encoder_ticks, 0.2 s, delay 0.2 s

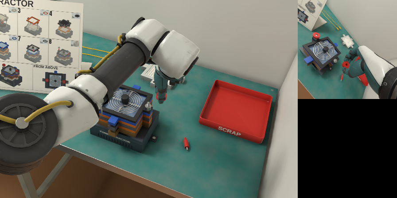R joints 11 61 80 79 -64 -33, 449 -556 189, 0 0 -100, 93 36 0, 19, tips 15 29 124, 23 62 125, 6 64 125, -10 43 56, -22 42 51. Torso joints 451. Base. Camera -125 -735 733, 68 25 -69, 39 -92 6
2170,2746,2955,2950,1319,1667,19,15,29,124,23,62,125,6,64,125,-10,43,56,-22,42,51,451,0,0,2048

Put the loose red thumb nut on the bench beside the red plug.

2126,2667,2917,2775,1446,1853,4,16,46,119,22,56,124,6,56,122,-10,44,55,-21,41,52,451,0,0,2048
